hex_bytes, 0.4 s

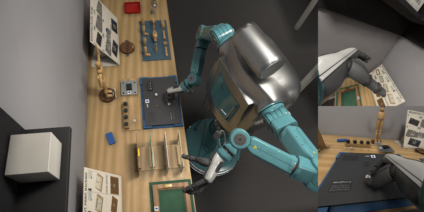R 103 1555 790, -20 83 -52, -94 0 35, 3, tips 16 34 125, 16 59 126, 7 45 63. L 119 982 224, -87 49 4, -1 -11 99, 96, tips 15 12 123, 21 -106 124, 4 -106 125. Base. Camera 1591, 2 90 44, 100 -3 0

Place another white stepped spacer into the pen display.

82B7FE7C18108007E9EC87F279E8197F286C81E800800800800800800800800800000800800800800800800800800800800800800
